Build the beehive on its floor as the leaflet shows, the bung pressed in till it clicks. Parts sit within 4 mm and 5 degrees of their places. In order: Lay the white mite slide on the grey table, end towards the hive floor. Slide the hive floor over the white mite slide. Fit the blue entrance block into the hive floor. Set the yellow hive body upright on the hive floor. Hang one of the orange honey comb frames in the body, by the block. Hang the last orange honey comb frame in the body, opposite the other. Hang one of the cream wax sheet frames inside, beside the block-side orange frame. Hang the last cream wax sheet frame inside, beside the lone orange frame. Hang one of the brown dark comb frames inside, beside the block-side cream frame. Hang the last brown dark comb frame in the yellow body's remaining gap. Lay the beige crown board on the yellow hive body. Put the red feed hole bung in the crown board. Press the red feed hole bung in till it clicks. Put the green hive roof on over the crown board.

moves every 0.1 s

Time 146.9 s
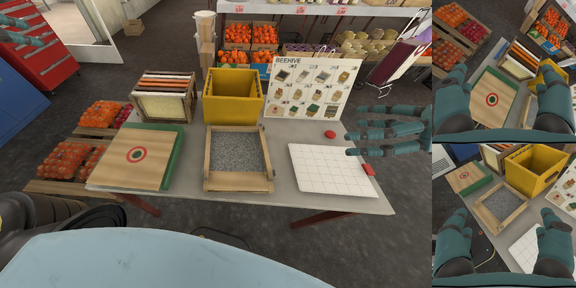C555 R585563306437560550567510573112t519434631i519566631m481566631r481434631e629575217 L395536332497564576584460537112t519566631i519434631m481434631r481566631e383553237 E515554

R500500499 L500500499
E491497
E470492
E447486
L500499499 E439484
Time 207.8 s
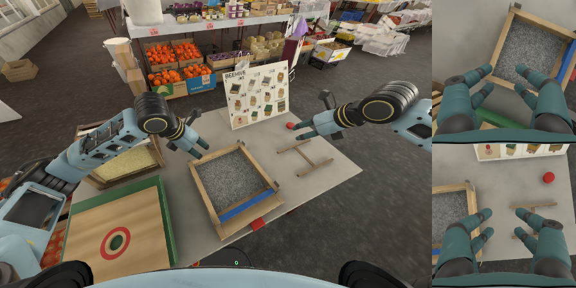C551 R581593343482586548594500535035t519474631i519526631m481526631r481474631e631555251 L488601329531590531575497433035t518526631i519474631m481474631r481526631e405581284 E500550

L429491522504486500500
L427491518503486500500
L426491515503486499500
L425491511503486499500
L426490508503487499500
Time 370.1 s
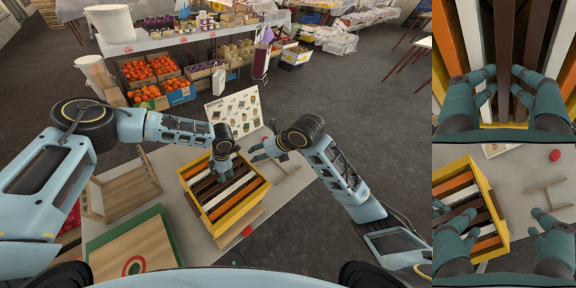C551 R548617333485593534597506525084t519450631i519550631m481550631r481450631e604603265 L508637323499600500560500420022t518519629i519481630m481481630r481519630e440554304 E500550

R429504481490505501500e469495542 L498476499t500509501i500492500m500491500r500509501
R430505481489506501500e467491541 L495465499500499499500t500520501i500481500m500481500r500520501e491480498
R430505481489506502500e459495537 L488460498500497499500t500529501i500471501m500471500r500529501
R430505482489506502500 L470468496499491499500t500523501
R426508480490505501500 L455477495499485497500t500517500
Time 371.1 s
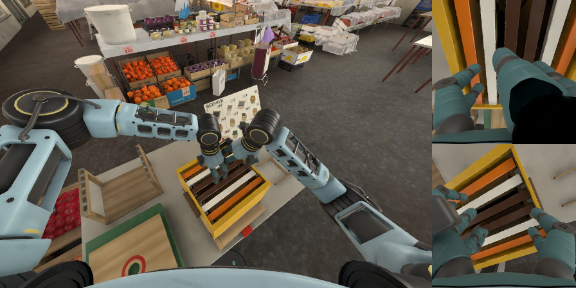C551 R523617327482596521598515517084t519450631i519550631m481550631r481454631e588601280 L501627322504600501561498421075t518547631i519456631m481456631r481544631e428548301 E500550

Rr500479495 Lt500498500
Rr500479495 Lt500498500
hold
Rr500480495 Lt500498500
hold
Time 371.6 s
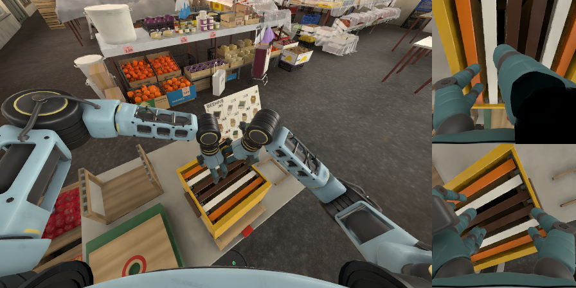C551 R524617327483596521598513517084t519450631i519550631m481550631r481450632e590601281 L501627322504600501561498421073t518544631i519456631m481456631r481544631e429548301 E500550

Rr500481494
hold
hold
hold
hold
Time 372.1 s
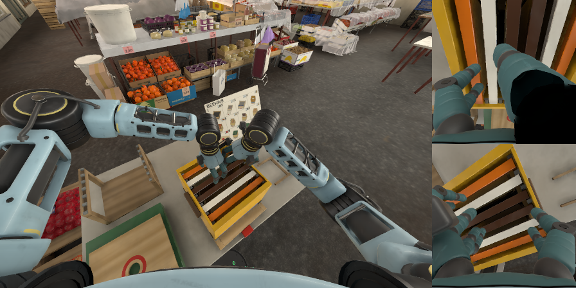C551 R524617327484596521598513517084t519450631i519550631m481550631r481450631e590601281 L501627322505600501561498421072t518544631i519456631m481456631r481544631e429548301 E500550

R502498497e504497501 L493499503t501507501i500494500m500494500r500506500e504496501
R506498495e510494499 L483497507t501509501
R509498493e515492498 L470495510499497504500t500509500m500494500
R511499493r500490496e517492497 L460494511499495503500
Rr500497499 L451496505498490501500
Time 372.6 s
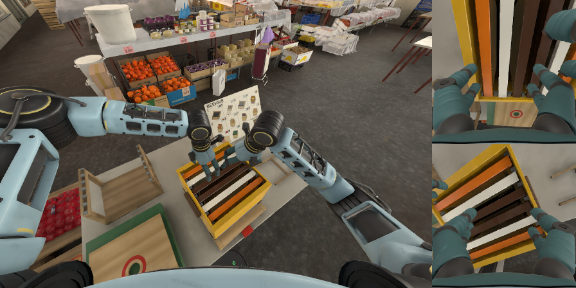C551 R527616326483596522598513516084t519450631i519550631m481550631r481433626e593599280 L492625325502600500563499423087t519554631i519450631m481450631r481550631e424546300 E500550

R505500497r500510503 L443499499498485499500t500499500
Rr500515505 L439501493498481498500t500497500
Rr500514504 L437502490498478498500
L437502488498477498500e449501463
R499500499r500505501 L437503488498477498500e453502460
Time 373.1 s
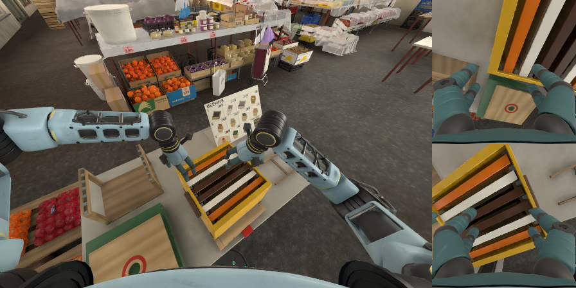C551 R528616326483596521598513516084t519450631i519550631m481550631r481448631e596599280 L468626322506600499582495443085t519551631i519450631m481450631r481550631e404546288 E500550

R491501497499501500500 L438502489498477498500
R479502495497502500500 L439503489498477498500
R462504491495503500500 L438503488497476498500
R448506489493504500500 L437503488497476497500
R438507486492505500500 L437503488498477497500
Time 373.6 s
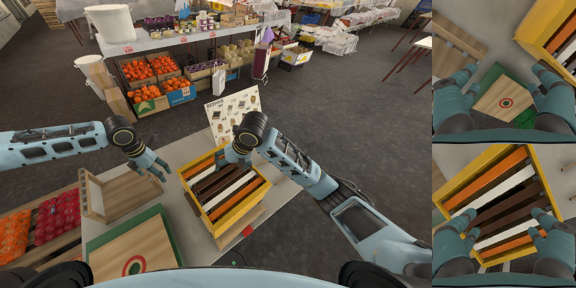C551 R515618323484597516598514512084t519450631i519550631m481550631r481449631e587600283 L443627318511599499595489472085t519551631i519450631m481450631r481550631e387549269 E500550

R433507485492505500500 L438505488498477498500
R431507484492505500500e439498514 L443513489498479498500
R431507484492505500500e439495511 L451522490498482499500
R433508484492505500500e441493507 L467528493499487499500
R437507486492505500500 L481528496
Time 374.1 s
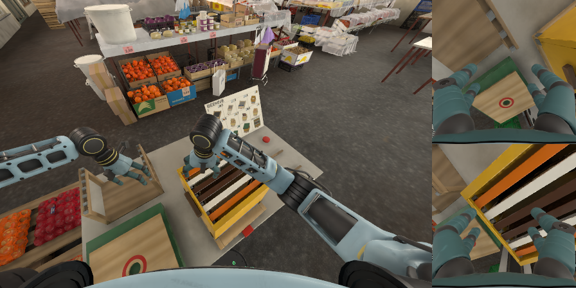C551 R488621317486599505599513503084t519450631i519550631m481550631r481449631e563600289 L424634315514599499599486497085t519551631i519450631m481450631r481550631e380555252 E500550

R447506488493504501500 L493520497
R459504490495503501500
R475502493497502501500
R488501495
hold
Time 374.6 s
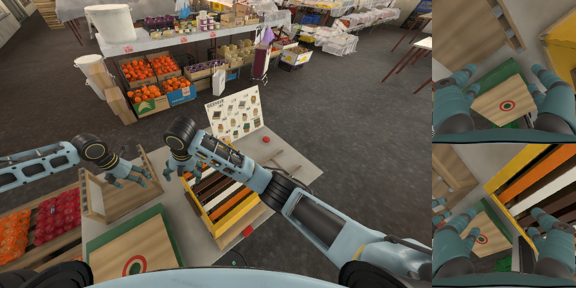C551 R475623314486599500599514499084t519450631i519550631m481550631r481449631e549598288 L422638314514599500599486499085t519551631i519450631m481450631r481550631e381555252 E500550

hold
hold
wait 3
R502500500 L502499499
hold
hold
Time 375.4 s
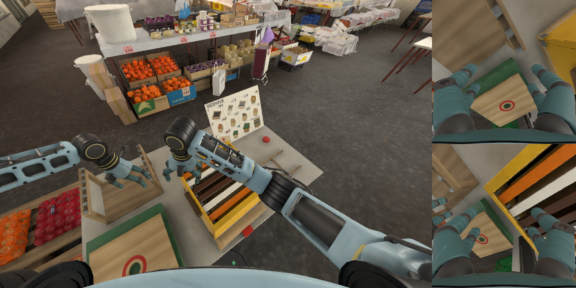C551 R475623314486599500599514499084t519450631i519550631m481550631r481449631e549598288 L423638314514599500599486499085t519551631i519450631m481450631r481550631e380555252 E500550

R502499499 L502499499
hold
hold
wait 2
Re498499500 Le500505500
Re498499500 Le500509498
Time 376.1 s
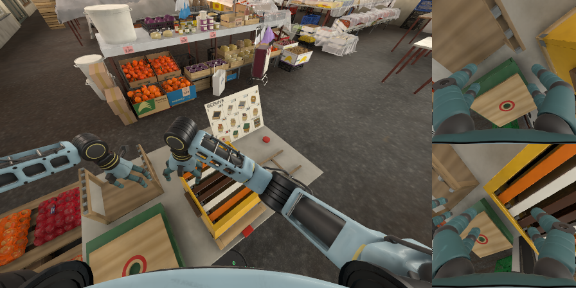C551 R475623314486599500599514499084t519450631i519550631m481550631r481449631e549598288 L423638314514599500599486498085t519551631i519450631m481450631r481550631e380556252 E500550

Le500511497
Re499500501 Le500512497
Le501512497
Le501512496
hold
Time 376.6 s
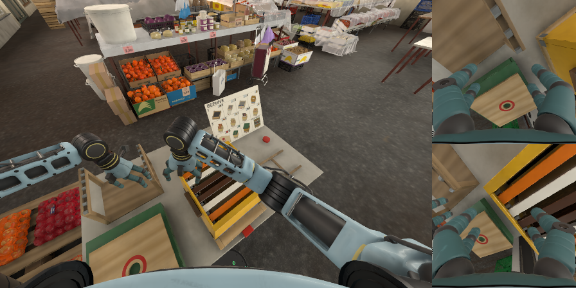C551 R475623314486599500599514499084t519450631i519550631m481550631r481449631e549598288 L423638314514599499599486498085t519551631i519450631m481450631r481550631e380560250 E500550

Le501513498
Le501509498
Le502518496
Le502520495
Le502521493
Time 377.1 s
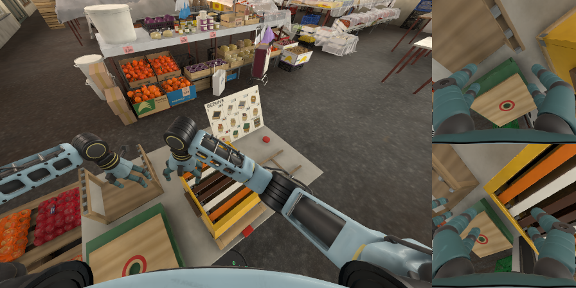C551 R475623314486599500599514499084t519450631i519550631m481550631r481449631e549598288 L423638314514599499599486498085t519551631i519450631m481450631r481550631e380565249 E500550

Le503521494
Le504524493
Le506528493
Le509534492
Le510533493
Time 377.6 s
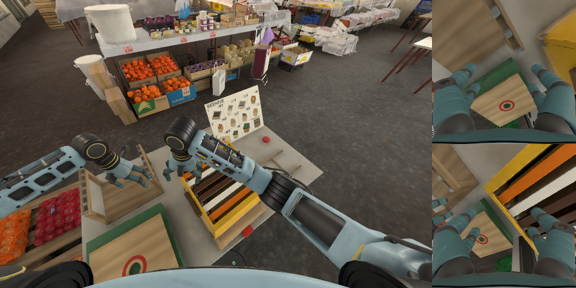C551 R475623314486599500599514499084t519450631i519550631m481550631r481449631e549598288 L423638314514599500599486498085t519551631i519450631m481450631r481550631e382574246 E500550

hold
hold
hold
hold
hold
hold
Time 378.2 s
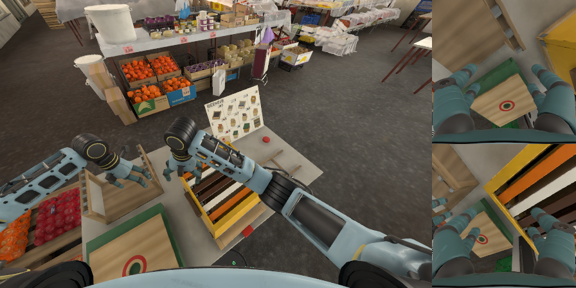C551 R475623314486599500599514499084t519450631i519550631m481550631r481449631e549598288 L423638314514599500599486499085t519551631i519450631m481450631r481550631e384580245 E500550

B498498506
B494495518
B489492533
B485489545
B481485556
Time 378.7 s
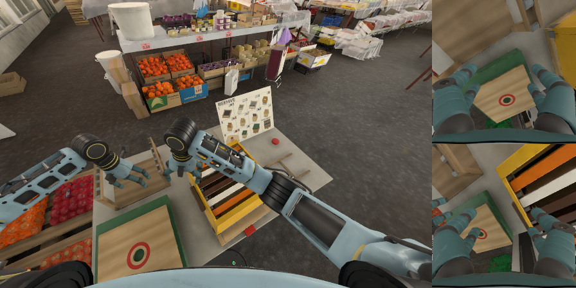C551 R475623313486599500599514499084t519450631i519550631m481550631r481449631e550598287 L423638314514599500599486499085t519551631i519450631m481450631r481550631e384579247 E500550

B478483564
B477481570
B477480573
B476480574
B477482571
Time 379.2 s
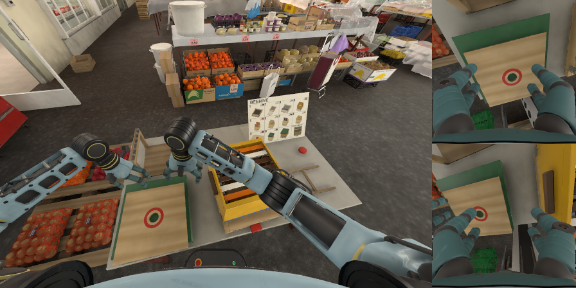C551 R475623314486599500599514499084t519450631i519550631m481550631r481449631e550598288 L423638314514599500599486499085t519551631i519450631m481450631r481550631e384580249 E500550

B479483565
B482485557
B485488546
B488492534
B493495520
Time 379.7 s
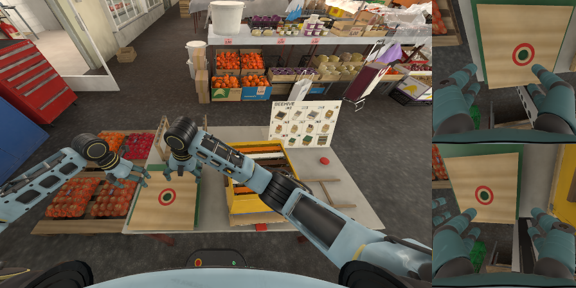C551 R475623314486599500599514499084t519450631i519550631m481550631r481449631e549598289 L423638315514599500599486499085t519551631i519450631m481450631r481550631e383580247 E500550

L500500500
hold
hold
hold
hold
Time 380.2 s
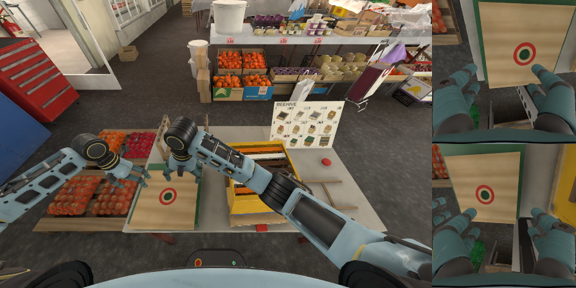C551 R475623314486599500599514499084t519450631i519550631m481550631r481449631e549598288 L423638314514599500599486499085t519551631i519450631m481450631r481550631e384580244 E500550

R501510497 L500509497
R500524499 L499521498
R498544500 L498537499500499500500
R497558500 L497546499
R497567498 L497546498
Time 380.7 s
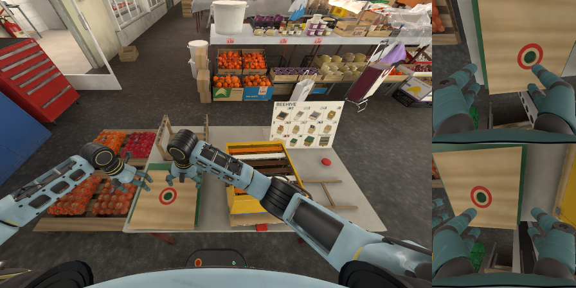C551 R474637314486599499599514499084t519450631i519550631m481550631r481449631e550601285 L422650314514599499599486499085t519551631i519450631m481450631r481550631e385584244 E500550

R497568498501499500500e502514487 L498538497
R498559498e500510489 L499524498
R499547498e499507492
R500529498
hold
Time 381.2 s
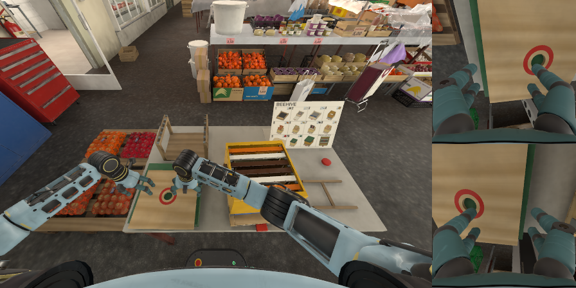C551 R473657314487599500599513500084t519450631i519550631m481550631r481449631e550605281 L421658314514599500599486499085t519551631i519450631m481450631r481550631e387588244 E500550

R501505499
hold
hold
hold
hold
Re501495506
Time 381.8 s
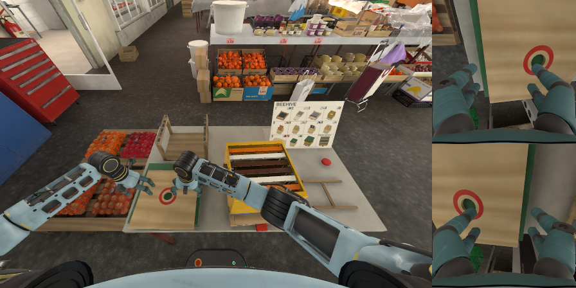C551 R473658314486599500599514500084t519450631i519550631m481550631r481449631e550606281 L421658314514599500599486499085t519551631i519450631m481450631r481550631e387588244 E500550

R500499499e504491511
R500502499e503491511 L501502499
R500510499e500496504 L501510499
R500518500 L502518500
R499525500 L502525500
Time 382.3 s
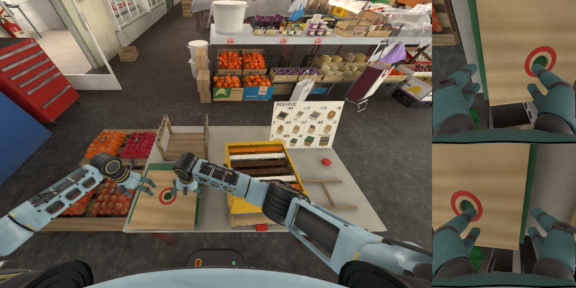C551 R473661314487599500599513500084t519450631i519550631m481550631r481449631e551604283 L421661314514599500599486499085t519551631i519450631m481450631r481550631e388589244 E500550

R499529500 L502529500
R499528500 L502529499
R499526500 L503526500
R500522499 L502522499
R499518499 L504517499
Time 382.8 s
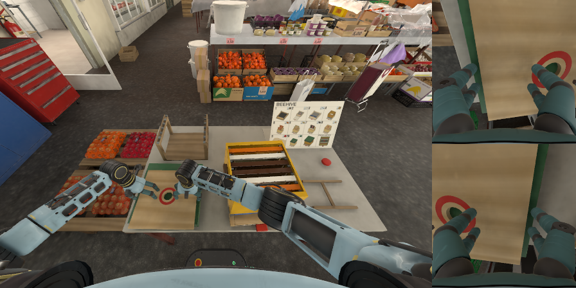C551 R472671314487599500599513500084t519450631i519550631m481550631r481449631e548605281 L422671314514599500599486499085t519551631i519450631m481450631r481550631e392595245 E500550

R496510499 L506510499
R493505499 L509505499
R492502499 L510502499
R492502499 L509501499
R495501499i500496501m500496501 L507501499i500505501m500505501
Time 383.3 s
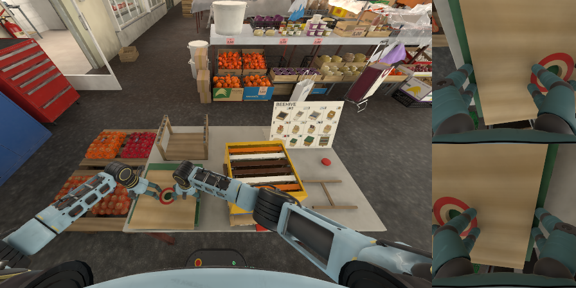C551 R470674315488599500599512500091t519450631i519557630m481557630r481449631e543604280 L424674315513599500599487499091t519551631i519443630m481444630r481550631e393597246 E500550

Ri500493501m500493501 Li500507501m500507501
Ri500491502m500491502 Li500509502m500509502
Ri500489502m500489502 Li500511502m500511502
Ri500488502m500488502 Li500512502m500512502
Ri500487502m500487502 Li500514502m500513502
Ri500486502m500486502 Li500515502m500515502
Ri500485502m500485502 Li500516502m500516502
R498496499i500484502m500484502 L504496499i500517502m500517502
R498486499i500483502m500483502 L504486499i500518502m500517502
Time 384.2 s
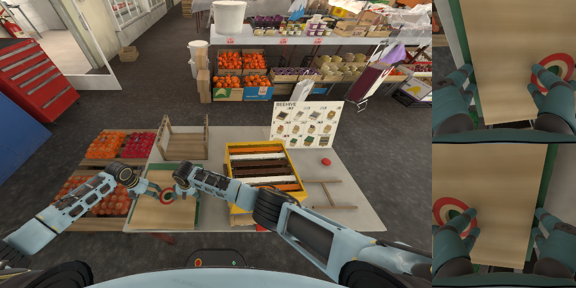C551 R470674315488599500599512500090t519450631i519555630m481555630r481449631e543604280 L424674315512599500599488500090t519551631i519445630m481445630r481550631e394597245 E500550

R498472499i500482502m500482502 L505472499i500518501m500518502
R498455499i500483501m500482501e510494510 L504456498i500516501m500516501
R497444498i500483501e508491513 L505445497i500516501
R497436498m500482501e505488514 L505437498i500516501m500516501
R497432498i500483501e502486514 L506434498i500517501
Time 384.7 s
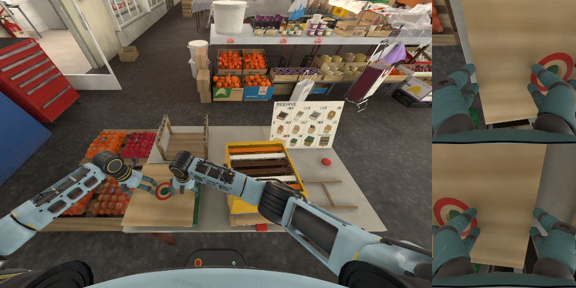C551 R470659315487599501599513499087t519450631i519552631m481553631r481449631e548602283 L423658314513599500599487500087t519551631i519448631m481448631r481550631e389590244 E500550

R497430498m500482501e499484515 L506432499
R497430498e496482515 L507431498m500517501
R499430499i500482501m500481501e495480515 L508431498
R507435500 L516437499i500518501
R524449502 L533451501499500499500m500518501
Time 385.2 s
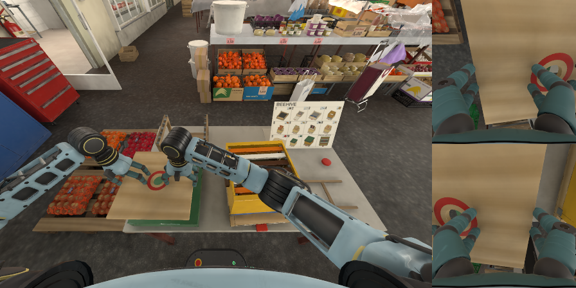C551 R472630315487599501599513499087t519450631i519552631m481553631r481449631e549596289 L425630315513599500599487500087t519551631i519448631m481448631r481550631e384580246 E500550

R541466505500499501500i500481500 L550467504i500519501
R554481508m500480500 L563481506500499499500
R560490509500498501500 L569490507m500519501e530528542
R562495509i500481500m500479500 L572494508i500520501e531521544
R562497509 L572496507500499498500e535519544
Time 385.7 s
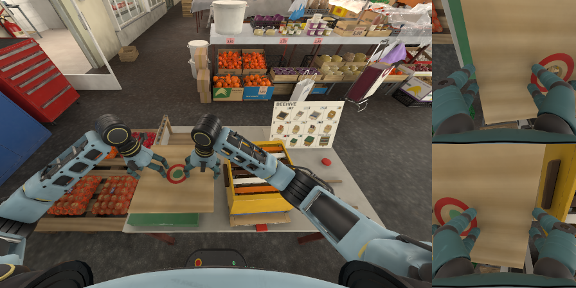C551 R494624319487599500599513501086t519450631i519551631m481552631r481449631e564598290 L447624318512599500599488502087t519551631i519448631m481448631r481550631e392589259 E500550

R562497509500498501500 L572497507
R563498509i500481501m500479501e551499491 L572498507500499498500m500520500e543515542
R563498509500498501500e550496489 L573498507i500521500e543508542
R563498509500498500500i500480501e554487490 L573498507501499499500m500521500e546505540
R563498509e553484488 L573498507e550505537
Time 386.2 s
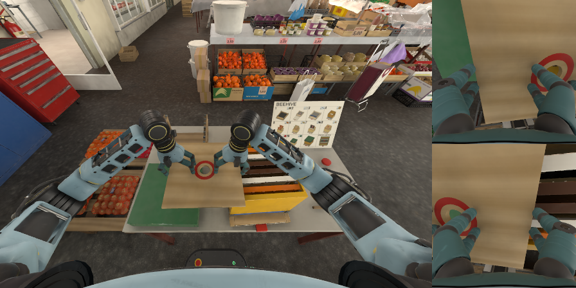C551 R520624324487599500599513503086t519450631i519552631m481552631r481449631e585598286 L473624322513599500599487504086t519551631i519449631m481448631r481550631e407594276 E500550

R563498509500498500500m500478501e550483485 L573498507501499499500i500521500e554505534
R562498509 L573497507
R562498509500498501500m500478501 L572497506501499498500m500521500
R561497509500498501500i500479501 L572497506i500521501
R561498508500498501500m500477501 L571498506501499498500
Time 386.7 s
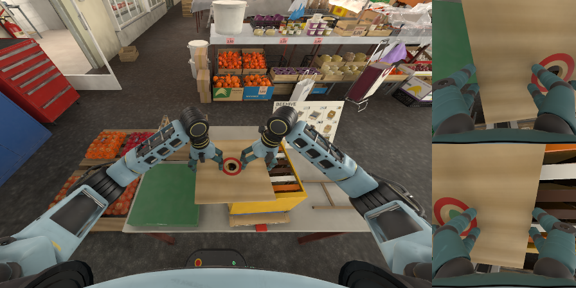C551 R546624328487599499599513504086t519450631i519551631m481552631r481449631e604592278 L499624326512599500599488505086t519551631i519449631m481449631r481550631e428595288 E500550

R561498509 L572498506501499498500
R561498509500498501500m500477500 L571498507i500522501
R560498509 L571497507501499498500m500521501
R553500507500498500500m500477500 L564500506501499498500e555483508
R540506505 L551506504
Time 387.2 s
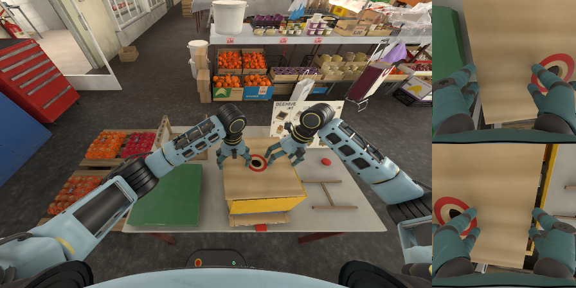C551 R569624333486599499599514506085t519450631i519551631m481551631r481449631e616586269 L522624330512599500599488507086t519551631i519449631m481449631r481550631e451591293 E500550

R524510503i500479500m500477500 L535510501
R509509500 L520508499m500522500
R500504499 Li500522500
L506500498
Ri500479500m500477500
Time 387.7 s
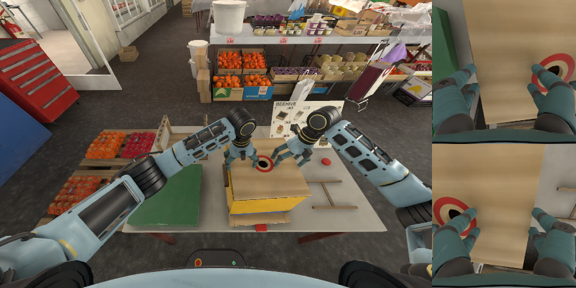C551 R577627334487599499599513506085t519450631i519551631m481551631r481449631e618585267 L529627331512599501599488507086t519551631i519449631m481449631r481550631e457589293 E500550

Li500522500
Rm500477500
Ri500479500
R492500499 L504499498
R491503500500499502500 L503502499
R490507500 L502505499500500499500
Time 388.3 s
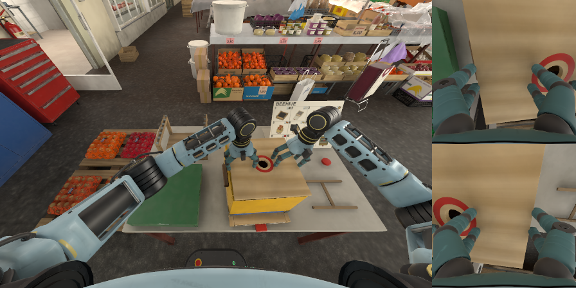C551 R576628334487599499599513506085t519450631i519551631m481551631r481449631e618585267 L529628331512599501599488507086t519551631i519449631m481449631r481550631e457589293 E500550

R491509500 L502507499
R491508499 L503507498
R492505498 L504505498
hold
hold
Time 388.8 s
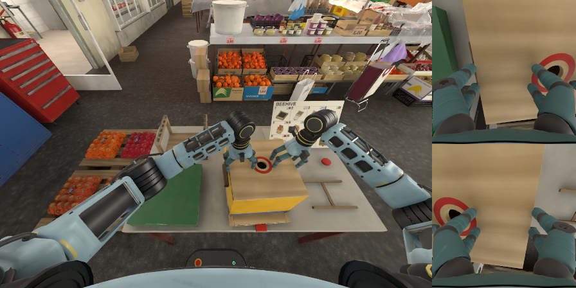C551 R576631335487599499599513507085t519450631i519551631m481551631r481449631e617586267 L529631331512599501599488507086t519551631i519449631m481449631r481550631e457590293 E500550

L504498498500500498500
Rm500476499
hold
R493500498500499503500 L504499498500500497500
R494502498500499505500 L503501498501500495500
R496504498500499508500m500477500 L502502498501500492500m500522500
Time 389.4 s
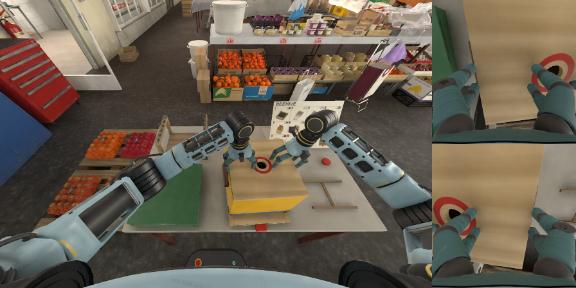C551 R576631335485599499599515507084t519450631i519550631m481549631r481449631e617586267 L529631331514599501599486508085t519551631i519450631m481450631r481550631e456591293 E500550

R497505499499500511500 L501504498501500489500i500522500
R500506499499500512500t500495500i500486502m500484502r500495500 L500505498500500488500t500505500i500516501m500516502r500505500
R503506500i500488502m500485502 L497506499500500490500i500515502m500514502
R507504500i500490503m500487502 L494504499t500504500i500513502m500513503r500505500
R512501500i500493502m500490502 L490503498i500511502m500511502
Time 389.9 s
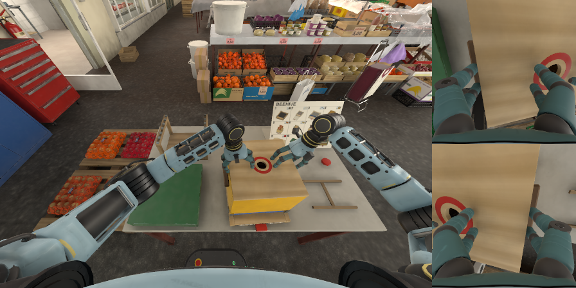C551 R579633335475597498597525507082t519445631i519544633m481543633r481445631e619586265 L527632331523597502597477508085t519555631i519454632m481454632r481555631e451594291 E500550

R514495500i500497501m500495501 L487496498i500508502m500508502
R514484500i500502501m500500501e506489498 L486486497i500504501m500504501
R515473502503502499500t500510500i500496498m500503498r500510500 L481474498501501499500t500505500i500494501m500494501r500505500
R517466505507506496500t500513500i500497497m500506498r500512500 L469465499503502500500i500486499m500486499
R519467509511510493500t500512500m500508498r500512500 L456464501506504501500i500483498m500483498e465491505
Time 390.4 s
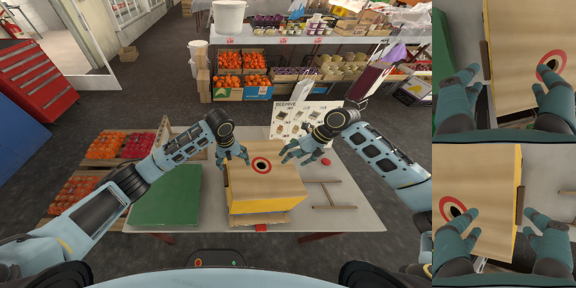C551 R585625336476597503597524505068t519455631i519539632m481543632r481453631e621582263 L519624331525597503597475506093t519560631i519451633m481451634r481559631e444595291 E500550

R519475512513513490500t500505500r500510500 L442472503508505503500t500501500i500487498m500487497
R518485514515515489500t500505500r500505500 L433481506510506504500i500492498
R517493515516516489500t500503500i500497500m500497500r500503500 L428488507512507504500
R516497515517516489500t500515499i500478497m500476499r500521498 L426492507512507504500
R516499515517515489500t500501500i500501500m500496500r500502500 L425495506513508505500
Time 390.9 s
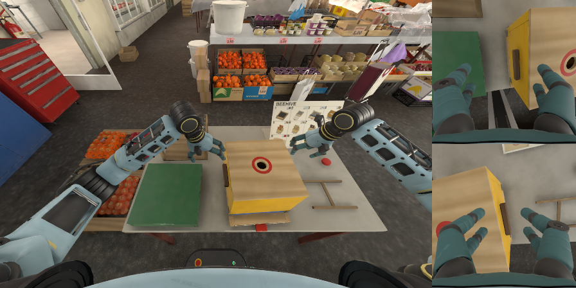C551 R593620343493596526599510487047t519466631i519529630m481537632r481467631e625577259 L493617334522596516598479494104t519561631i519441631m481441631r481560631e423593287 E500550

R515500514516515489500m500497499 L424495506513508505500e439488471
R515501514516515489500 L424495507513508505500
R513501513515514489500 L424495507513508505500
R511500511513512491500 L424496507513507505500
R507499508510509493500 L425495506513507505500
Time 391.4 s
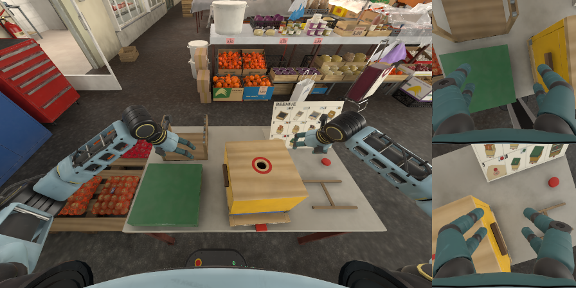C551 R599621350513589544595501470061t519461631i519539631m481539631r481462631e626577256 L463616337519593531597487481104t519561631i519440631m481440631r481560631e400588273 E500550

R504499504 L425495506513507505500
L426495506512508505500
L428495506512507504500
L434495506512507504500
R500500499 L445495505510505503500
